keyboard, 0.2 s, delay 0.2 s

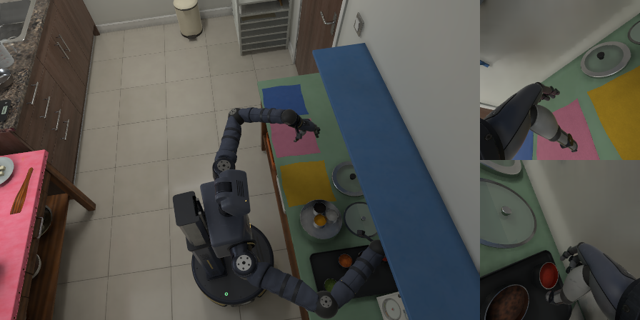R 576 1516 382, 15 97 -20, 78 1 62, 49, tips 15 3 124, 15 91 125, 6 43 74, -10 41 66, -21 40 59. L 264 1425 954, 0 100 0, -97 0 -23, 96, tips 15 12 123, 21 -106 124, 4 -106 125, -13 -107 122, -28 -104 102. Base. Camera 2378, -5 86 50, 100 6 0

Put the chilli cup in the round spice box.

-
